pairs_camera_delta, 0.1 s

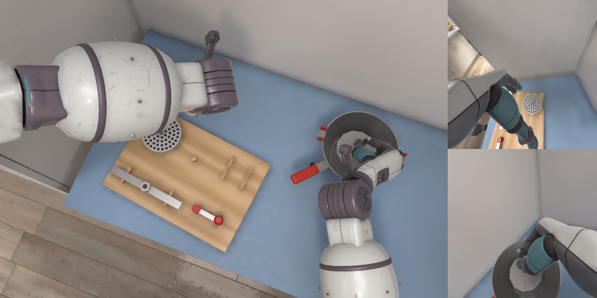R 355 -13 1011, -2 -43 90, 100 -3 1, 0, tips 21 43 153, 24 69 155, 9 55 79. L -96 -103 928, 18 7 98, 98 -7 -17, 119, tips 21 13 152, 30 -130 154, 6 -130 154. Base. Camera 1156, 0 -27 -96

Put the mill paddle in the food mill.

R: position x=+0 y=+0 z=-1 grip=+1 thumb thumb_x=+4 thumb_y=+12 thumb_z=-3 index index_x=+2 index_y=-13 index_z=-4 middle middle_x=+0 middle_y=+1 middle_z=+0 | L: position x=+0 y=+0 z=+0 | base forward=+0 left=+0 turn_left=+0.0
